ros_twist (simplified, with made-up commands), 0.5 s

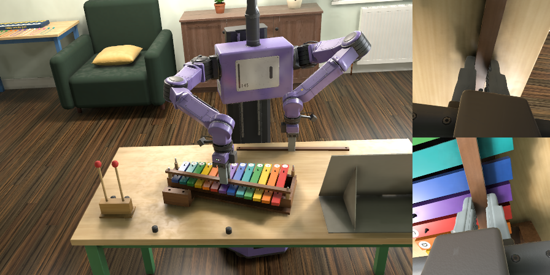R 636 -243 88, 0 0 -100, 87 -49 0, 17. L 362 90 14, 0 0 -100, -97 25 0, 17. Base. Camera 1826 -391 913, -88 7 -48, 12 99 -8

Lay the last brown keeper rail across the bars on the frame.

right_twist: {linear: {x: -0.001, y: -0.002, z: 0.021}, angular: {x: 0.00, y: 0.00, z: 0.00}}
right_gripper: {position: 0.030}
left_twist: {linear: {x: 0.001, y: 0.009, z: 0.046}, angular: {x: 0.00, y: 0.00, z: 0.00}}
left_gripper: {position: 0.010}
cmd_vel: {linear: {x: 0.000, y: 0.000}, angular: {z: 0.000}}
